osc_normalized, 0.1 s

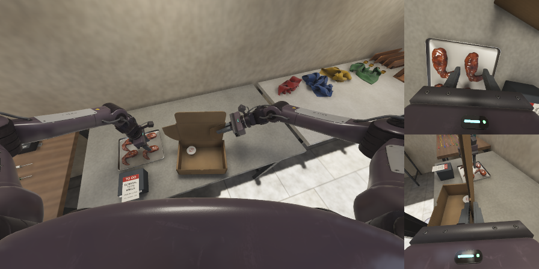R 510 -86 991, -4 87 -50, 100 5 0, 8. L 490 307 876, 5 -13 -99, -94 -35 0, 53. Base. Head 0 57. Camera 126 0 1555, 54 0 -84, 0 -100 0

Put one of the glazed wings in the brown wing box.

[0.000, 0.000, 0.000, 0.000, 0.000, 0.000, 0.87, -0.007, -0.001, -0.078, 0.006, 0.003, -0.014, 0.04, 0.000, 0.000, 0.000, 0.000, 0.000]
